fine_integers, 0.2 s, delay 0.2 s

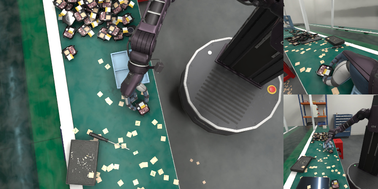R 441 -291 22, 24 59 -77, 92 -38 0, 21, tips 12 15 104, 12 61 105, 5 37 59, -8 34 53, -18 33 48. Camera 570 -198 895, -18 -12 -98, -55 84 0
44077,-29139,2165,-22014,-14672,-7931,2103,1235,1545,10403,1244,6144,10495,535,3671,5945,-847,3389,5298,-1803,3328,4815

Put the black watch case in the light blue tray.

41311,-34493,5650,-23161,-12157,-9511,603,1344,2736,10203,1357,4949,10291,536,3675,5549,-849,3394,5140,-1765,3351,4549
